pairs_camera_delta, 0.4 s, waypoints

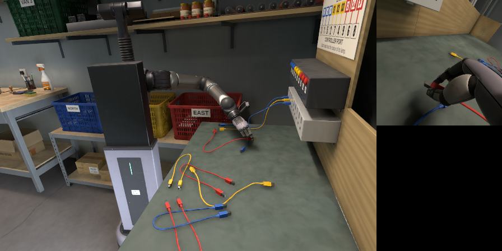R 294 58 1004, 53 83 19, -4 24 -97, 2, tips 14 29 104, 13 50 105, 6 38 53, -8 35 47. Base. Camera 521, -7 -92 -39

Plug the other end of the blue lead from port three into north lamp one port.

position x=-4 y=+2 z=-5 rotation rx=+0.4 ry=+1.6 rz=+0.6 grip=-2 thumb thumb_x=+0 thumb_y=+11 thumb_z=-3 index index_x=+2 index_y=-11 index_z=-4 middle middle_x=+0 middle_y=-1 middle_z=+1 ring ring_x=+0 ring_y=+0 ring_z=+0 | base forward=+0 left=+0 turn_left=+0.0
